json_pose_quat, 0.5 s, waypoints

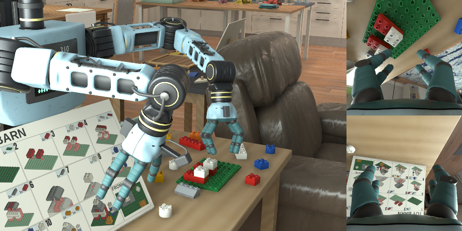R 531 -235 201, -39 -4 -92, 10 -99 0, 112, tips 19 -66 131, 19 66 131, -19 66 131, -19 -66 131. L 478 290 90, 19 -23 -95, 71 71 -3, 49, tips 18 33 131, 19 -33 131, -19 -33 131, -19 33 131. Base. Camera 1071 -958 626, -50 81 -30, 85 52 1
{"right": {"position": [0.531, -0.235, 0.201], "rotation": [0.009, 0.978, 0.052, -0.200], "gripper": 0.112, "thumb": [0.019, -0.066, 0.131], "index": [0.019, 0.066, 0.131], "middle": [-0.019, 0.066, 0.131], "ring": [-0.019, -0.066, 0.131]}, "left": {"position": [0.478, 0.290, 0.090], "rotation": [0.133, 0.377, 0.914, -0.072], "gripper": 0.049, "thumb": [0.018, 0.033, 0.131], "index": [0.019, -0.033, 0.131], "middle": [-0.019, -0.033, 0.131], "ring": [-0.019, 0.033, 0.131]}, "base": [0.000, 0.000, 0.000]}

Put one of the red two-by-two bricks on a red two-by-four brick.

{"left": {"position": [0.508, 0.304, 0.091], "rotation": [0.099, 0.004, 0.995, -0.012], "gripper": 0.050}}
